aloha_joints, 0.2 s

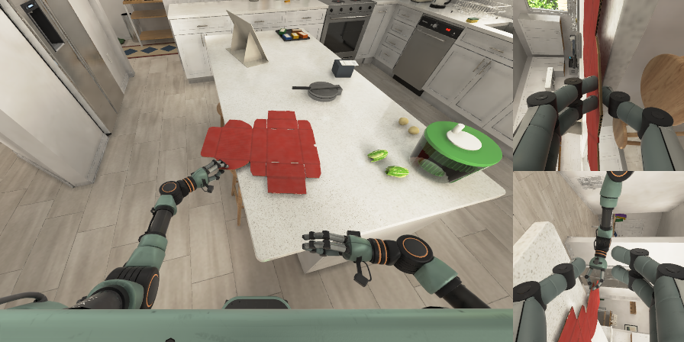R joints -38 50 124 125 -54 -99, 285 -142 123, 15 97 -18, 3 17 98, 27, tips 0 -22 145, 12 22 147, -12 22 147. L joints 14 8 66 93 -49 -94, 643 140 18, 68 -71 -17, -12 12 -98, 0, tips 0 8 145, 12 -7 147, -12 -6 146. Torso joints 807. Base. Head 0 52. Camera 128 -1 648, 62 0 -79, 0 -100 0
[0.248, 0.146, 1.150, 1.630, -0.854, -1.643, 0.00, 0.000, 0.008, 0.145, 0.012, -0.007, 0.147, -0.012, -0.006, 0.146, -0.657, 0.871, 2.156, 2.185, -0.949, -1.724, 0.21, 0.000, -0.022, 0.145, 0.012, 0.022, 0.147, -0.012, 0.022, 0.147, 0.807, 0.000, 0.000, 0.000, -0.001, 0.906]

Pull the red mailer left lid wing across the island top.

[0.257, 0.174, 1.133, 1.641, -1.022, -1.667, 0.00, 0.000, -0.018, 0.128, 0.012, 0.016, 0.134, -0.012, 0.015, 0.135, -0.657, 0.871, 2.156, 2.186, -0.948, -1.725, 0.22, 0.000, -0.022, 0.146, 0.012, 0.022, 0.147, -0.012, 0.022, 0.147, 0.807, 0.000, 0.000, 0.000, -0.001, 0.906]
